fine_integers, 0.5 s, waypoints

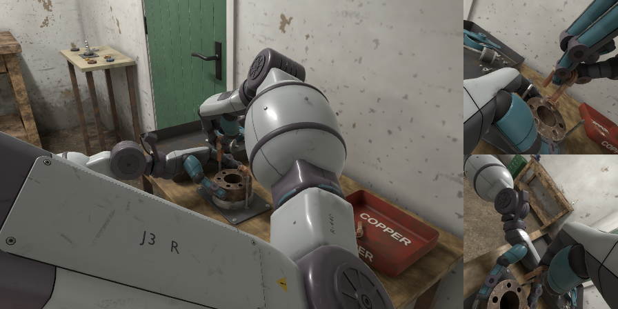R 640 106 149, 19 24 -95, -33 93 17, 0, tips 18 56 149, 26 63 152, 9 54 82. L 650 85 48, 40 -82 -41, -90 -44 -2, 86, tips 25 -5 154, 31 -112 155, 8 -112 154. Camera 194 -507 532, 54 69 -48, 79 -61 1
63955,10641,14949,-4608,28569,3044,0,1775,5583,14931,2581,6274,15190,885,5422,8250,65039,8515,4839,18998,-12015,12427,8605,2499,-527,15371,3107,-11166,15494,811,-11178,15415

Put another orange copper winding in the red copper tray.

66227,7938,15837,-3958,28607,3362,29,2445,7464,14157,2928,4392,14250,886,5539,7848,65161,8505,3846,19097,-11802,12172,7127,2538,-5441,14567,2920,-8173,15297,553,-9521,15304
